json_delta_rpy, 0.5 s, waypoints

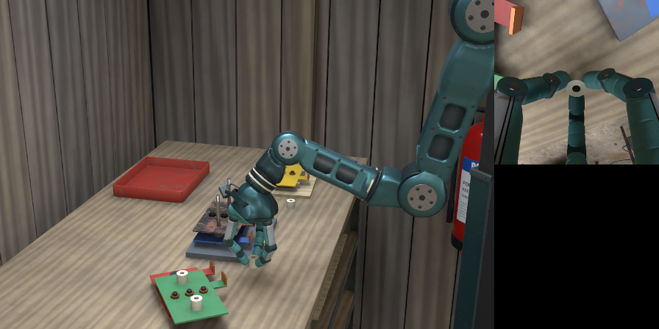R 392 -240 903, 0 0 -100, -95 30 0, 17, tips 0 -18 151, 15 8 151, -14 8 151. Base. Camera 1003 840 1555, -45 -82 -34, -87 49 0

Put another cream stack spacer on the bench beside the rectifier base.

{"arm": {"position": {"x": 0.0, "y": 0.8, "z": -9.4}, "rotation": {"roll": -0.1, "pitch": -0.3, "yaw": 0.0}, "grip": 0.02, "thumb": {"thumb_x": 0.0, "thumb_y": 3.3, "thumb_z": -2.0}, "index": {"index_x": -5.1, "index_y": -3.5, "index_z": -2.5}, "middle": {"middle_x": 5.2, "middle_y": -2.8, "middle_z": -2.5}}}
